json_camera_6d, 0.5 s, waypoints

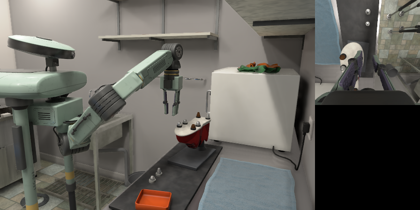R 57 23 1033, -1 98 21, -91 -10 41, 27. Base. Camera 1406, 0 -98 -21
{"arm": {"position": [0.057, 0.023, 1.033], "rotation": [-0.424, 0.186, -0.886, -0.906, -0.097, 0.413], "gripper": 0.027}, "base": [0.000, 0.000, 0.000]}

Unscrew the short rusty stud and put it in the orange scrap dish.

{"arm": {"position": [0.089, 0.030, 1.027], "rotation": [-0.957, 0.051, -0.286, -0.290, -0.200, 0.936], "gripper": 0.027}, "base": [0.000, 0.000, 0.000]}
